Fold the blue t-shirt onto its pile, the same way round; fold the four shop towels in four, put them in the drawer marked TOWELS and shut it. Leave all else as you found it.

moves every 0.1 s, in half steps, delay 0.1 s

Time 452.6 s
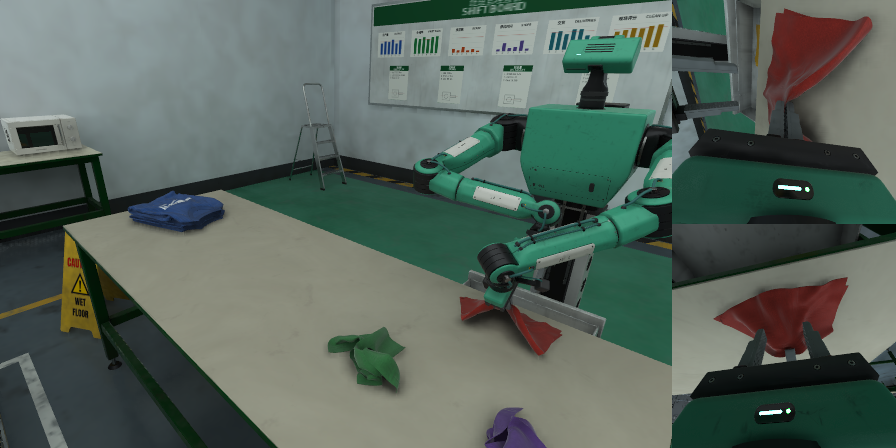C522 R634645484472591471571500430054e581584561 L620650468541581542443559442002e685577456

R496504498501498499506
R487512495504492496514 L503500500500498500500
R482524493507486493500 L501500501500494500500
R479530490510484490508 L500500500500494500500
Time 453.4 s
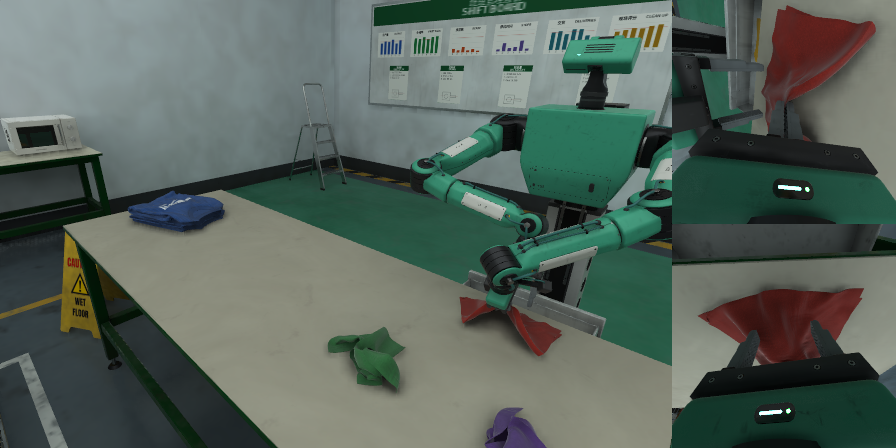C522 R628655481484596478582500443076e579585564 L619651467539581545448559439002e686578456

R490534487 L501504501501492499500
R493532490 L501504499501492499500
R496524493 L501504499501494499500
R497518494 L501502501500496500500
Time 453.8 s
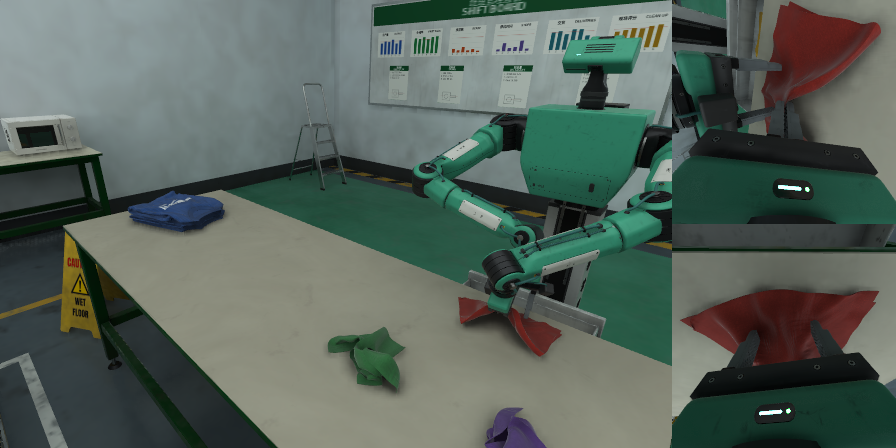C522 R625663478486597479583500444076e581589564 L619653467537580548452561436002e686580456

hold
hold
R501498501
L503498500
hold
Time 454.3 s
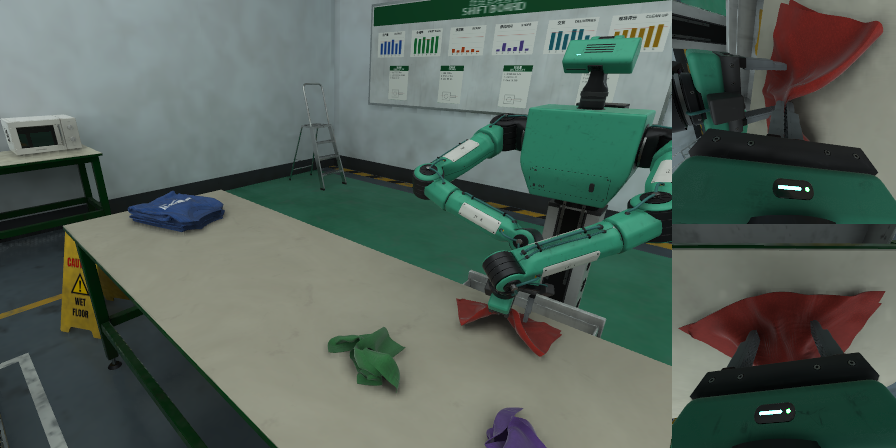C522 R625664477486597478583500445076e581590564 L619653467536580548452560436002e686580456

R501502501
R501504501
R501506501
R501506501
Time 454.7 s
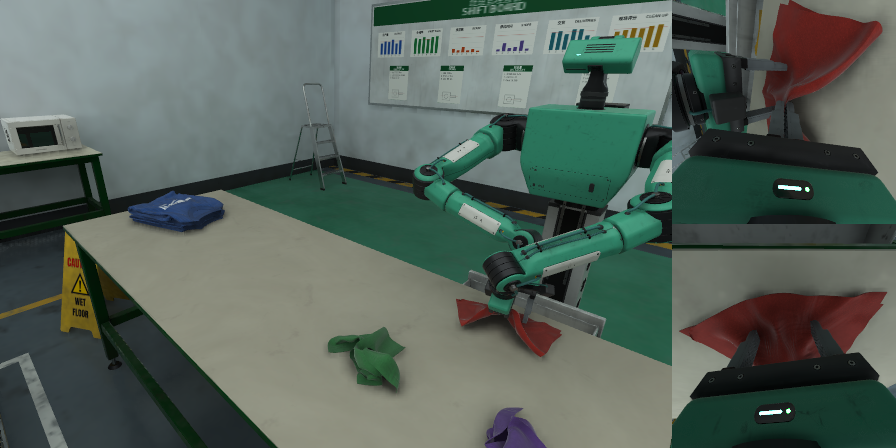C522 R625665477486597478583500444076e582590564 L619653467537580548452560436002e686580456

R501506501
R501506501
hold
hold
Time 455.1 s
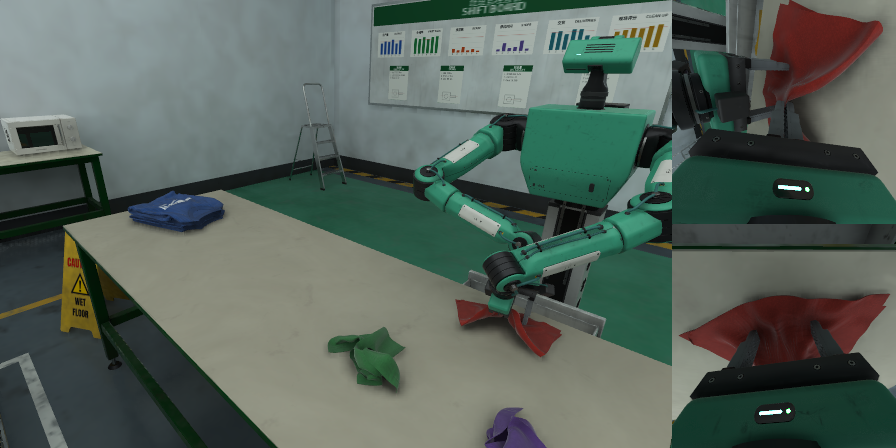C522 R625666477486597478583500445076e582591564 L619653467537580548452560436002e686580456

hold
R501502501500500500494
hold
hold
hold
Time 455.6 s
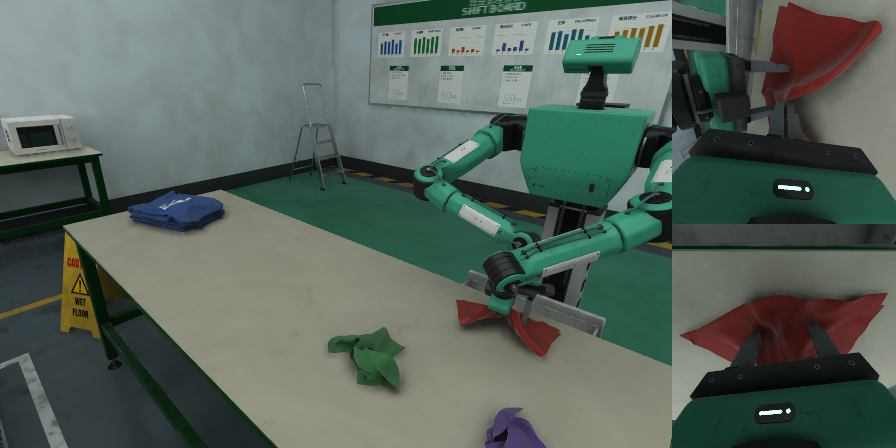C522 R625666477486596478583500445070e582591564 L619653467537580548452560436002e686580456

R501502501500500500493
hold
hold
hold
R501502501500500500493
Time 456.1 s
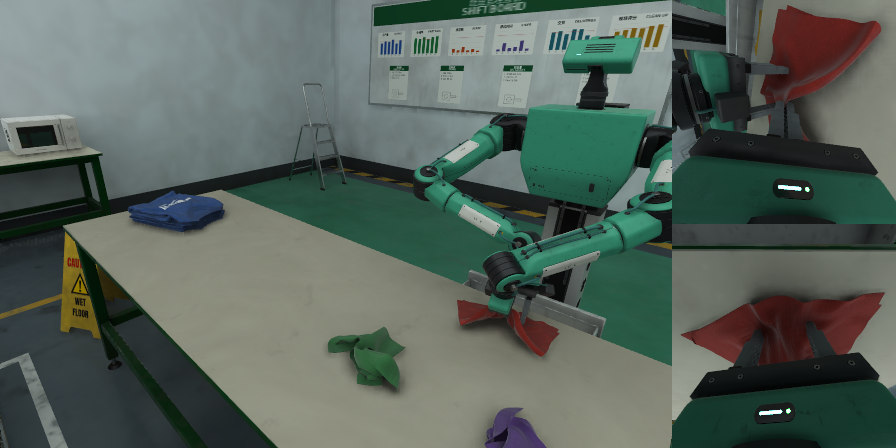C522 R625666477486596478583500445057e582591564 L619653467537580548452560436002e686580456

hold
hold
hold
R503502503500500500494
hold
